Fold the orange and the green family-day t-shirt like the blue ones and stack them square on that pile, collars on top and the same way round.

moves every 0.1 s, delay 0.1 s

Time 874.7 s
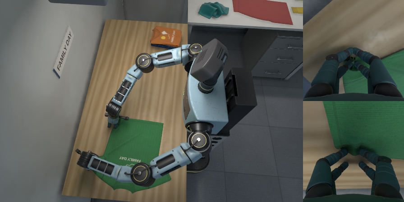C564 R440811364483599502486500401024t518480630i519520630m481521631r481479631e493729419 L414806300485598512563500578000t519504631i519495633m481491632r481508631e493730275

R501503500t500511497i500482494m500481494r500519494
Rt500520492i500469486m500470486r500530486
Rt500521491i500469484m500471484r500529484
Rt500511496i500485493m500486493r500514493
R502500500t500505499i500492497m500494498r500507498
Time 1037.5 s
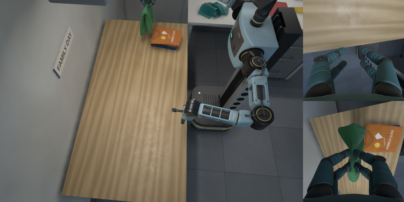C564 R494735546487599504597514480001t519489629i519506627m481507628r481490629e577698545 L552778361504598521517479596034t518525631i519475631m481475631r481525631e624715334

hold
hold
hold
hold
hold
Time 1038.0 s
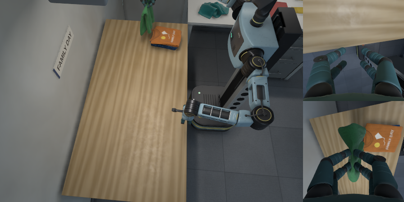C564 R494735546487599504597514480001t519489629i519506627m481507628r481490629e577698545 L552778361504598521517479596034t518525631i519475631m481475631r481525631e624715334

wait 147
R499509501500500502500
R496517502500500503500
R495524502500499504500
R496524502500499505500
R498522501501499505500r500532479
R500519501501500505500
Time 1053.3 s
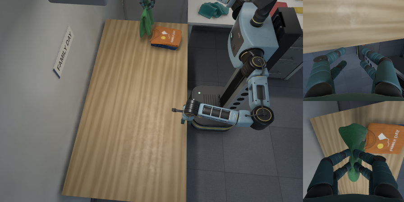C564 R492742546483599504596517480001t519489629i519506627m481507628r481490629e577701548 L551778361504598521517479596034t518525631i519475631m481475631r481525631e624715334

R503515501501500505500
R506512500500500504500
R511509498500500504500e512501521
R517507497500500503500
R522505496500500503500
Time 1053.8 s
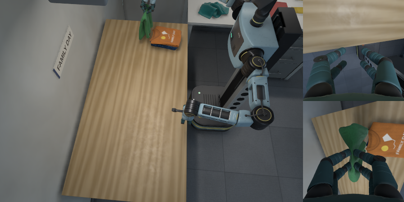C564 R493748546477597505595523480001t519489629i519506627m481507628r481490629e581704556 L552778361504598521517479596034t518525631i519475631m481475631r481525631e624715334

R526505496500500503500
R527505495500499503500
R528505495500499503500
R529504495501500504500
R530503495501500504500
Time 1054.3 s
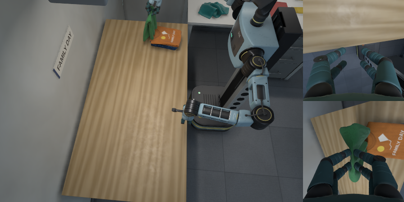C564 R502750544473596506594528480001t519489629i519506627m481507628r481490629e589704567 L552778361504598521517479596034t518525631i519475631m481475631r481525631e624715334

R531503494501500504500
R532504494500500504500
R532504494500500504500
R532505494500500504500e523500516
R531507494501499505500e523502515
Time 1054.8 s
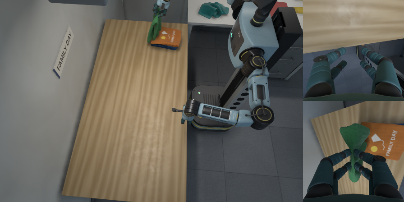C564 R513752542467594507592534480001t519489629i519506627m481507628r481490630e599705575 L552778361504598521517479596034t518525631i519475631m481475631r481525631e624715334

R531509494501499505500
R531511494501499505500
R530513494501500505500
R529514495501500505500
R528516495501500505500
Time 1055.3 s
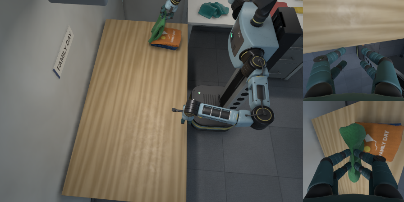C564 R525755539460591508589541481001t519489629i519506627m481507628r481489630e608707581 L552777361504598521517479596034t518525631i519475631m481475631r481525631e624715334

R527516495501500505500
R526517495501500506500
R525517495501500506500
R524518496501500505500
R522518496501499505500
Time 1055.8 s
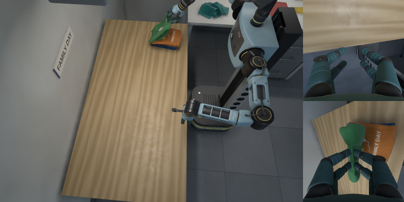C564 R535762537453588510586548482001t519489629i519506627m481507628r481489630e616711585 L552778361504598521517479596034t518525631i519475631m481475631r481525631e624715334

R521520496501499505500
R520520496501499505500
R519521496501500506500
R518521496501500506500
R517522497501500506500
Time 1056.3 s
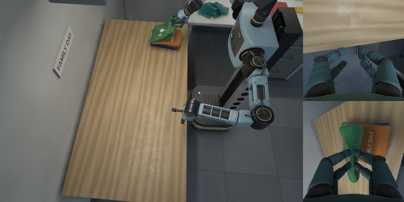C564 R543770536446584511582555483001t519489629i519506627m481507628r481489630e622714587 L552777361504598521517479596034t518525631i519475631m481475631r481525631e624715334

R516522497501500506500
R515521498501500506500
R514519498501500505500
R512517498501500505500
R511515498501500504500
